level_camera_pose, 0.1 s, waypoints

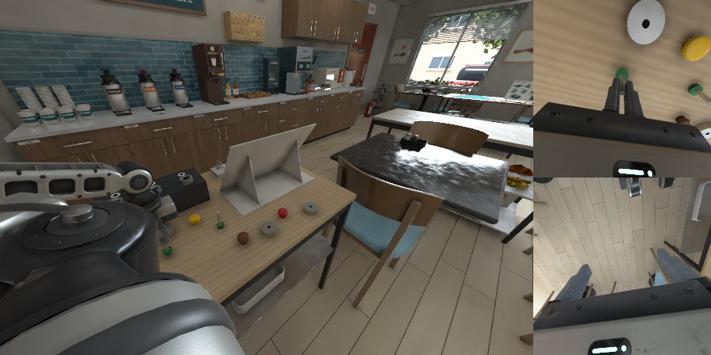R 373 35 -97, 0 100 0, -67 0 74, 110. L -291 416 326, 0 100 0, 77 0 63, 9. Base. Head 48 32. Camera 480, 0 54 84, 100 0 0
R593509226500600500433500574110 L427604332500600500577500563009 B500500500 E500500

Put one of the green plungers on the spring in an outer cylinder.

L419593336500600500578500562000 E499500
